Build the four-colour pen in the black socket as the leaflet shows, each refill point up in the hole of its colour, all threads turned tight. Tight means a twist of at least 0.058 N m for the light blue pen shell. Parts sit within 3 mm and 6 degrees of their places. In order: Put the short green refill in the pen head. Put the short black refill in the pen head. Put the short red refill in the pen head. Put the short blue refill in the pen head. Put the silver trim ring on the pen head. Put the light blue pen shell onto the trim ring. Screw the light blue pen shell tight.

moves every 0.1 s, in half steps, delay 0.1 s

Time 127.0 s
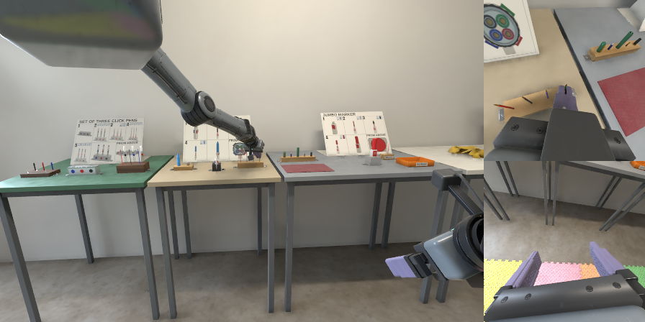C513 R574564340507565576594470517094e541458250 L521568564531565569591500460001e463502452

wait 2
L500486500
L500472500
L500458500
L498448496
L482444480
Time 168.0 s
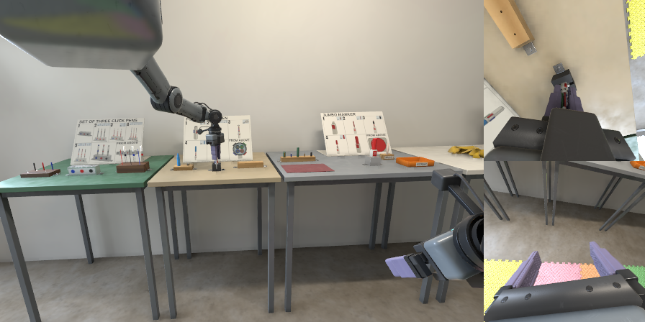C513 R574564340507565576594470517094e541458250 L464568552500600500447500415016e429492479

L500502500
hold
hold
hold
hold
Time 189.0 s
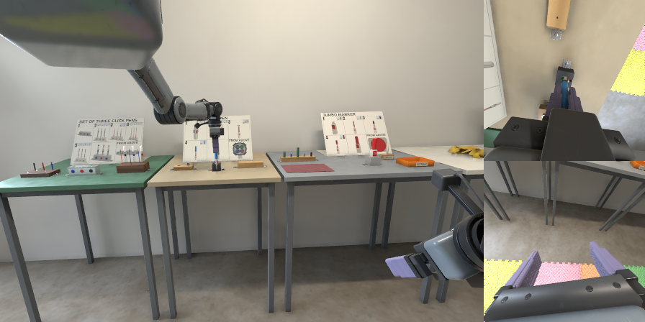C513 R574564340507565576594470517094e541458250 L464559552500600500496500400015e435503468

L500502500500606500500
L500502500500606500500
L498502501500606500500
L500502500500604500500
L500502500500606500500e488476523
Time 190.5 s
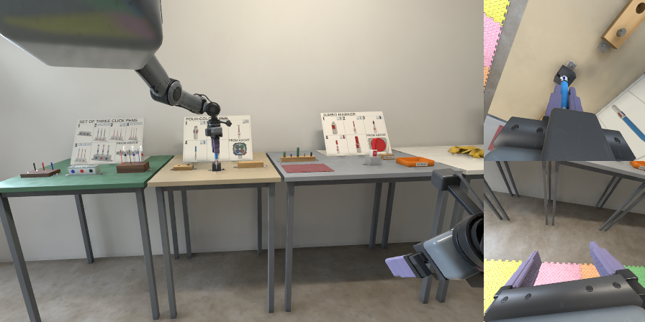C513 R574564341507565576594470517094e541458250 L464559552501600500456500590015e428485484

hold
hold
L500502500498498501510
L500502500498498501508
hold
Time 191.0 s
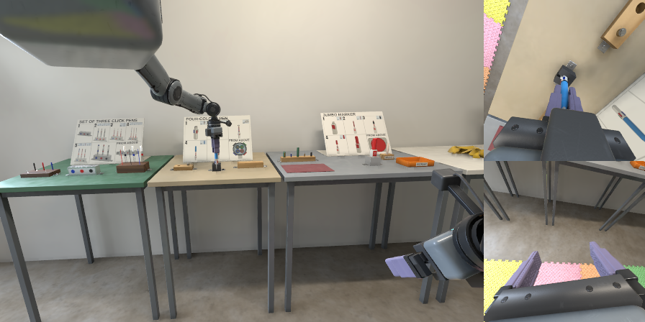C513 R574564340507565576594470517094e541458250 L464559552501600500456501590015e428484484

hold
hold
hold
L501498502502474499500
L501498502502432499500
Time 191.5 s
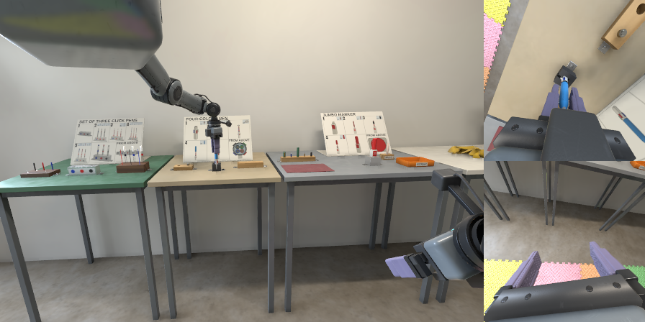C513 R574564340507565576594470517094e541458250 L464560552501600499453501588023e428484484

L499500498500404500500e505528482
L502500499498394501500
L500500500500392500500
L500500500501394502500e511536471
L500502500500394500500
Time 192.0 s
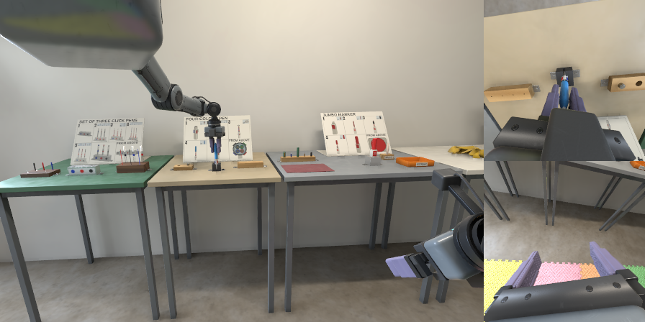C513 R574564341507565576594470517094e541458250 L464559553501600500401501514023e430490480

L502502499500394500500
L500500500501394502500
L500500500501394502500
L500500500500394500500
L500500500500394500500
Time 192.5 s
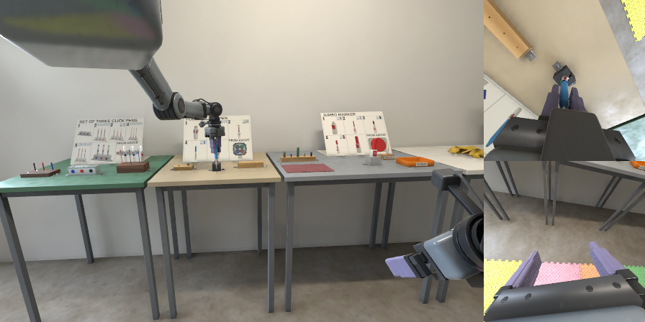C513 R574564340507565576594470517094e541458250 L464559552500600500437500422023e433499472

L500500500500396500500
L500500500500396500500
L500500500501394502500
L500500500501394502500
L500500500500396500500
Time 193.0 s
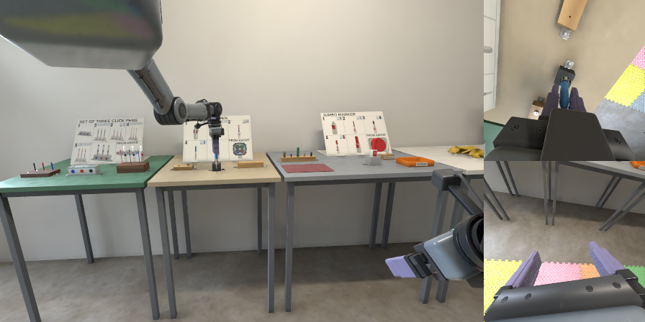C513 R574564340507565576594470517094e541458250 L464559552500600500534500406023e435503467

L500500500500396500500
L500500500500394500500
L500500500500394500500
L500500500501394502500
L500500500500394500500
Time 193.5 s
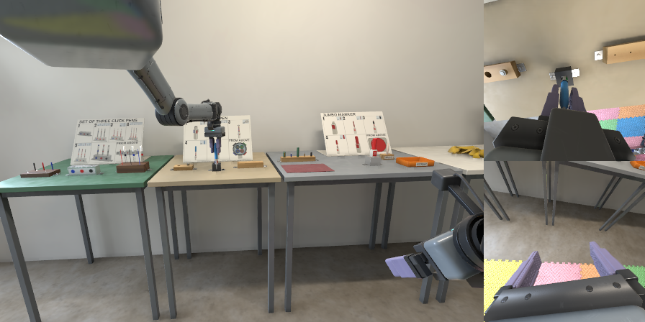C513 R574564340507565576594470517094e541458250 L464559552500600500598500480023e437504466

L501500502500394500500
L500500500498394501500
L500498500500394500500
L500500500501396502500e525476515
L500502500500394500500
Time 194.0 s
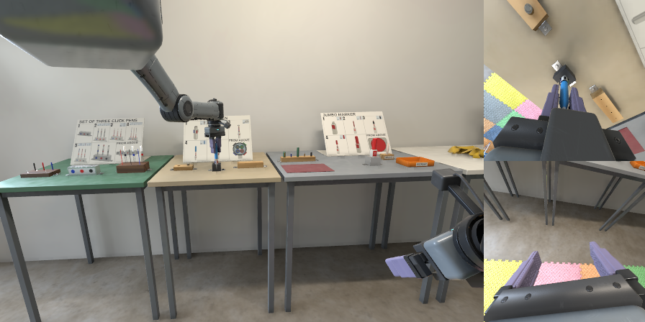C513 R574564340507565576594470517094e541458250 L464559552500600500567500574023e441501468

L501498502500394500500
L500500500498420501500
L500500500498464501500
hold
L500500500501500502500
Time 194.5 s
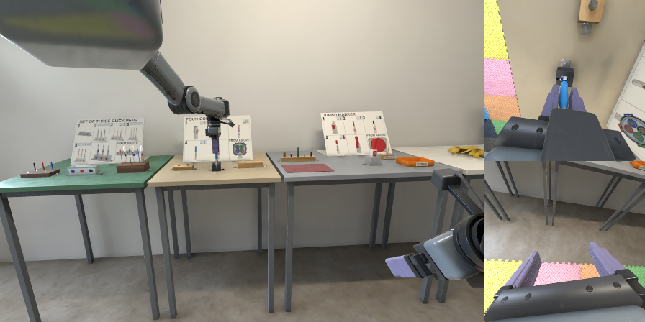C513 R574564340507565576594470517094e541458250 L464559552501600499505501600023e447494472

L500500500501500502486
hold
hold
hold
hold
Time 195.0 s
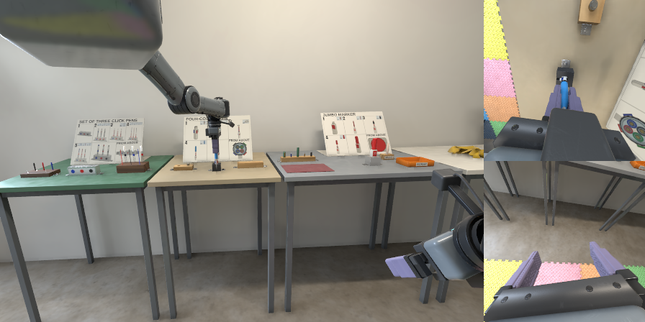C513 R574564340507565576594470517094e541458250 L464559552500600500505500600015e447494472

hold
L500500500500526500500
L500500500499570498504
L500500500499598498500
L500500500500604500500
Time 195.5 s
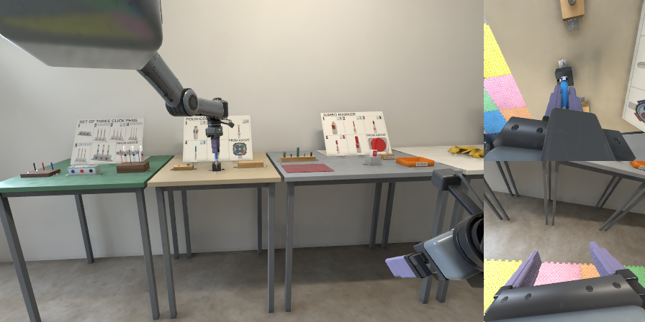C513 R574564340507565576594470517094e541458250 L464559552500600499540501592015e445496471

L500500500500604500500
L500500500500606500500
L499500498500606500500
L500500500500606500500
L498502501499606498500
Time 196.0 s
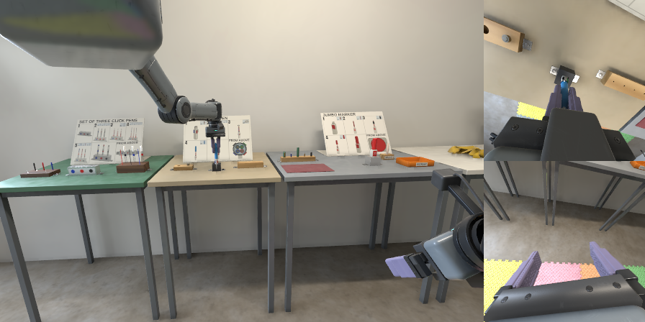C513 R574564340507565576594470517094e541458250 L464559552499600500599501513015e439502467

L498500501499606498500
L500500500500604500500
L500500500501604502500
L498500501500606500500
L498500501500606500500
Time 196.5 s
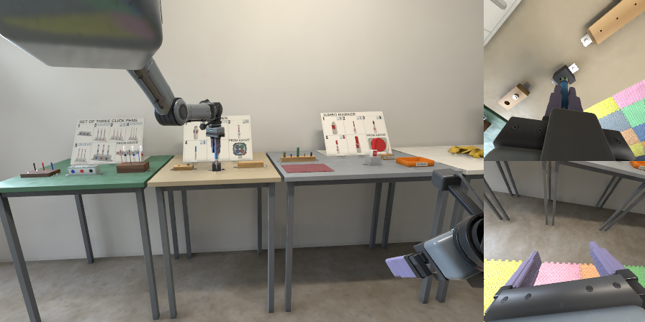C513 R574564340507565576594470517094e541458250 L464560552499600500563501422015e436504466

L498500501500606500500
L500500500500606500500
L500500500500604500500
L500500500500606500500
L498500501500606500500
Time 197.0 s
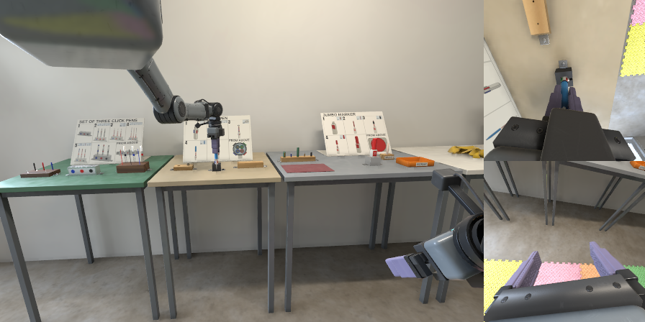C513 R574564340507565576594470517094e541458250 L464560552500600501465500406015e434502469

L500500500500606500500
L500500500500604500500
L500500500500606500500
L500500500500606500500
L500500500500606500500
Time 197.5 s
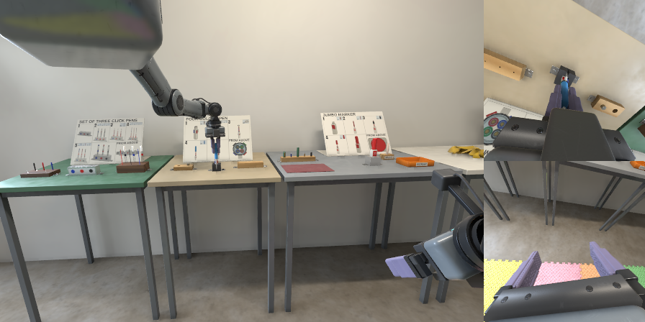C513 R574564340507565576594470517094e541458250 L464560552500600501402500482015e431496476

L500500500498606501500e490468527
L500500500498604501500
L500500500500604500500
L500500500500606500500
L500500500500582500500
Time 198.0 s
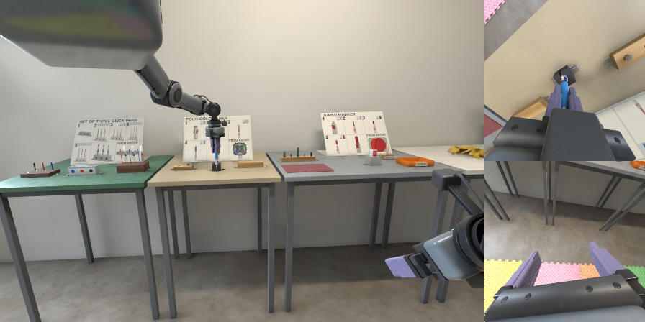C513 R574564340507565576594470517094e541458250 L464560552500600500433500574015e429487483

L500500500500538500500
hold
hold
L500500500500500500510
L500500500500500500508
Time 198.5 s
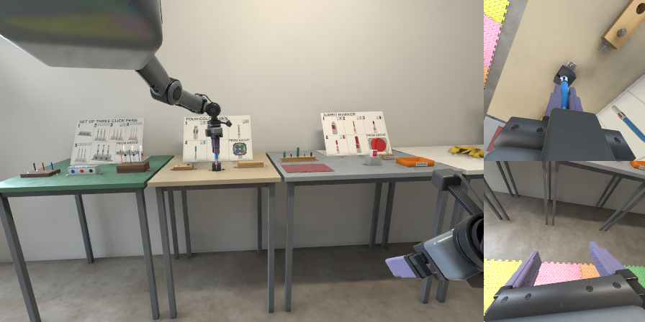C513 R574564340507565576594470517094e541458250 L464560552500600500456500590015e428484485

hold
hold
hold
hold
L500500500500492500500
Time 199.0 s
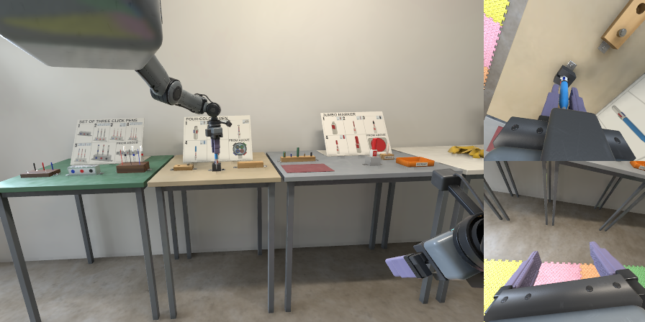C513 R574564340507565576594470517094e541458250 L464560552500600500456500590023e428484485

L500500500500454500500e502516490
L500500500500414500500
L499502498500396500500
L500500500500394500500e507530477
L501500502500394500500
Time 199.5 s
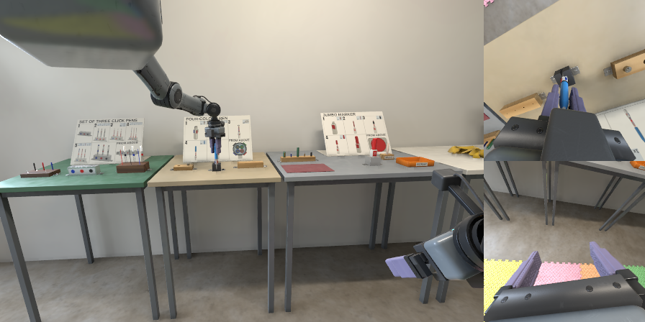C513 R574564340507565576594470517094e541458250 L464560552500600500410500544023e429488482

L500502500500394500500
L500500500500394500500
L499500498500394500500e514536467
L500500500501394502500
L500502500501394502500
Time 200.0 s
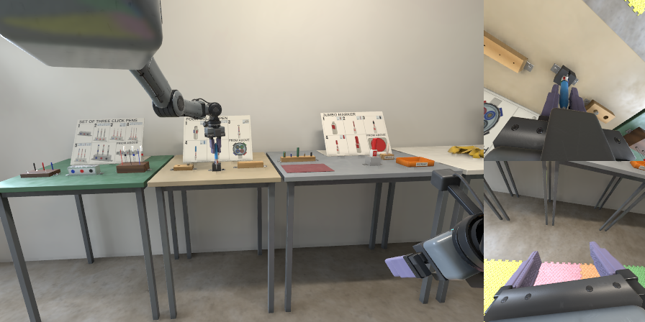C513 R574564341507565576594470517094e541458250 L464560552501600500416501445023e432497475

L500500500500394500500
L500500500500394500500
L500500500501396502500
L500500500501396502500
L500500500500394500500
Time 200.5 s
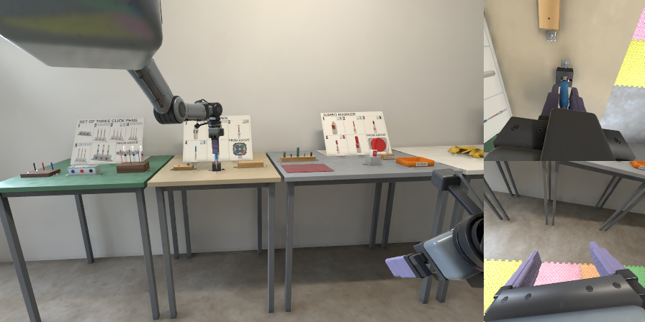C513 R574564340507565576594470517094e541458250 L464560552500600500503500400023e435502468

L500500500500394500500
L500500500500396500500
L500500500501394502500
L500500500501394502500
L500500500500394500500
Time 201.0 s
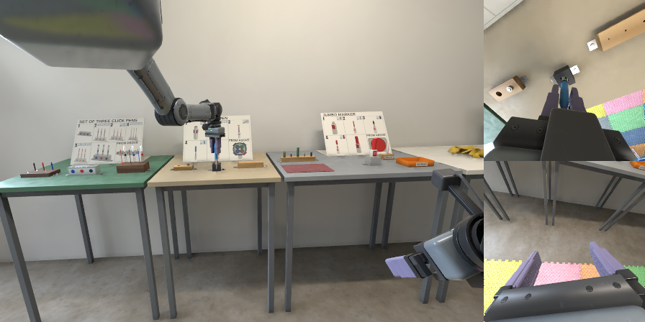C513 R574564340507565576594470517094e541458250 L464560552500600500582500443023e436504466

L500500500500394500500
L501500502500396500500
L501500502500396500500
L500498500500394500500
L500498500500394500500
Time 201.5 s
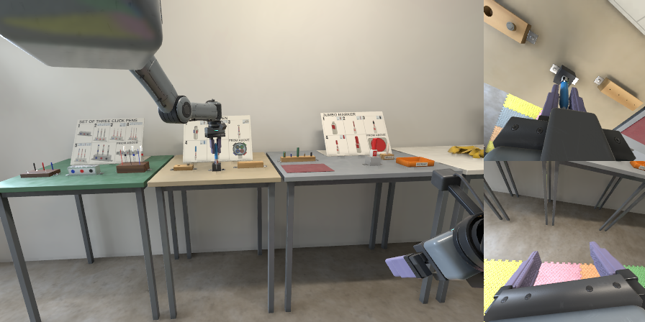C513 R574564340507565576594470517094e541458250 L464560552500600500587500550023e440502467

L500500500500394500500
L500500500498394501500
L500500500499402503500
L500500500501442502500
L500500500500482500500
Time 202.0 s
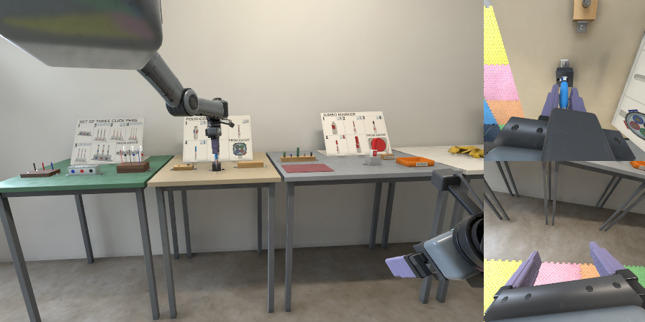C513 R574564341507565576594470517094e541458250 L464560552500600500509500600023e445496471

hold
L500500500500500500492
hold
hold
hold
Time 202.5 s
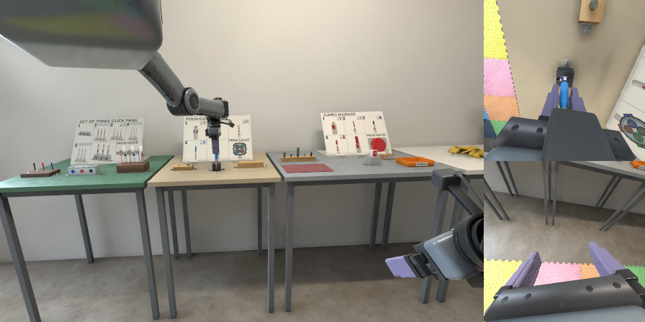C513 R574564340507565576594470517094e541458250 L464560552500600500505500600019e446495471

L500500500500502500493
hold
L500500500500508500500
L500500500500544500500
L500500500500586500500
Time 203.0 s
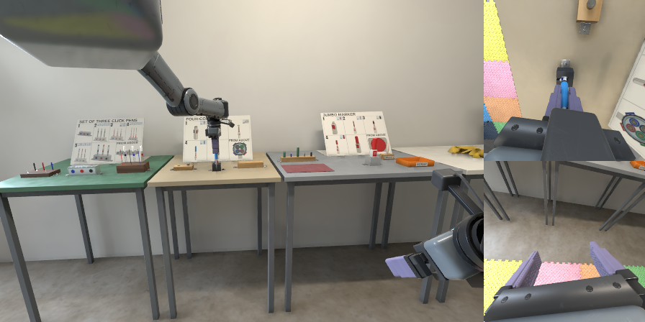C513 R574564340507565576594470517094e541458250 L464560552500600500513500599015e446496471

L500500500500604500500
L500500500500606500500
L500500500500606500500
L500500500500606500500
L498500501500604500500
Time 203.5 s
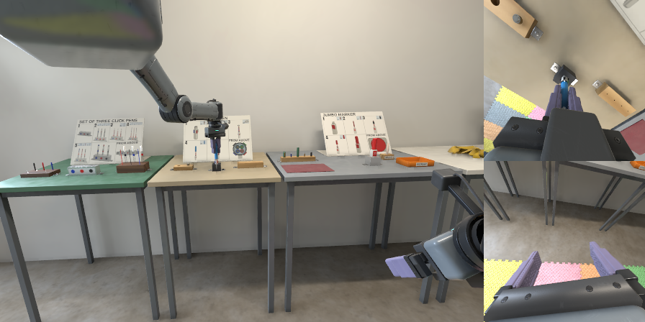C513 R574564340507565576594470517094e541458250 L464560552499600500590501543015e440501468

L498500501500604500500
L500500500500606500500
L500500500500606500500
L500500500500606500500
L498500501500606500500
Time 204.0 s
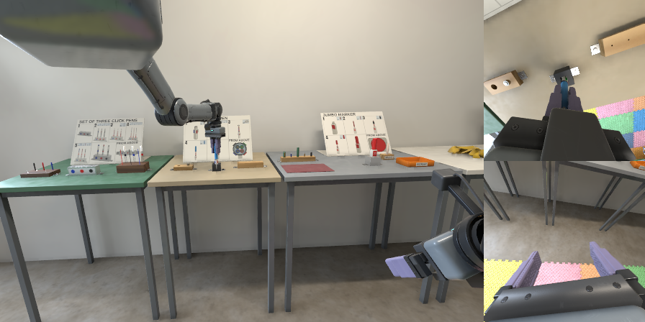C513 R574564340507565576594470517094e541458250 L464560552499600500583501445015e437504466

L498500501500606500500
L498500501500604500500
L500500500500604500500
L500500500500606500500
L500500500500606500500
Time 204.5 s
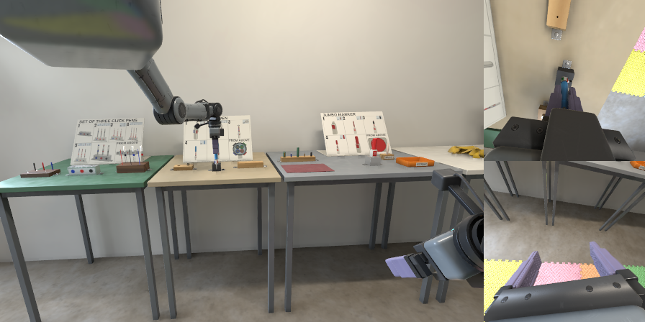C513 R574564340507565576594470517094e541458250 L464560552500600501496501400015e435503468

L500500500500606500500
L500500500500606500500
L498500501500606500500
L500500500500606500500e489474525
L500500500500604500500
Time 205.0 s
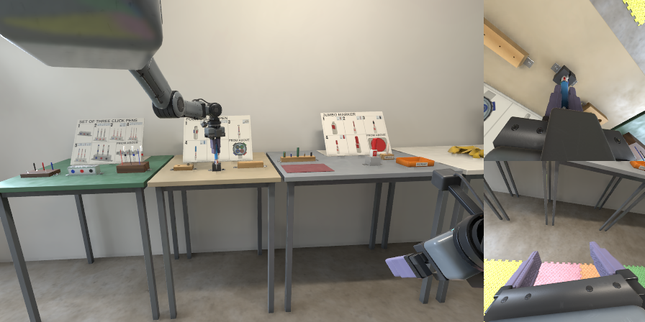C513 R574564340507565576594470517094e541458250 L464560552501600501412501453015e432497474

L500500500500604500500
L500500500500606500500
L500500500500606500500e491470524
L500500500500608500500
L499500498500608500500
